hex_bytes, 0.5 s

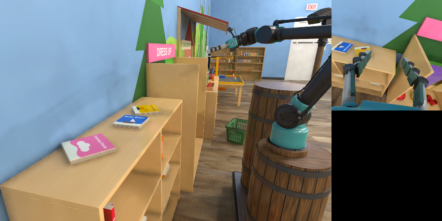R 269 28 1297, -92 35 19, 20 1 98, 82. Camera 1276, 0 30 95, 100 0 0

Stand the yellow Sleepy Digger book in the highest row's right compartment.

687572D4894362A7424B0
